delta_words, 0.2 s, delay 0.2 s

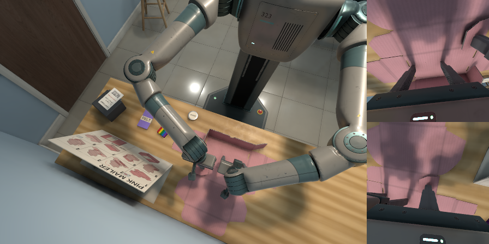R 49 887 151, 15 99 -6, -91 16 38, 0. L 191 895 169, 17 89 42, -93 0 38, 84. Base. Camera 1753, -4 92 39, 100 5 0

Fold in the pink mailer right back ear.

R left 5 up 25 away 2 tipaway 3 ccw 1 tipright 2 L right 1 up 10 near 1 tipaway 0 open 1 B500500500
